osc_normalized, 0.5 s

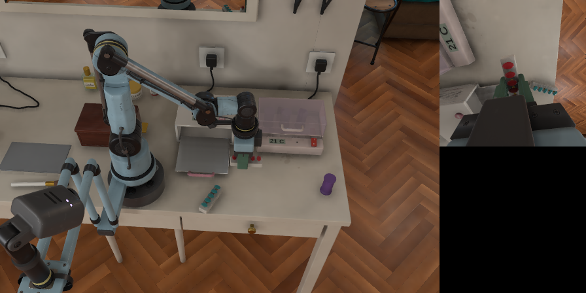R 297 46 830, 1 0 -100, 0 -100 0, 25. Camera 277 -669 1736, -4 64 -77, 100 7 0

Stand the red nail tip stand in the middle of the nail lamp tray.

[-0.597, 0.265, -0.091, 0.000, 0.000, 0.000, 1.00]
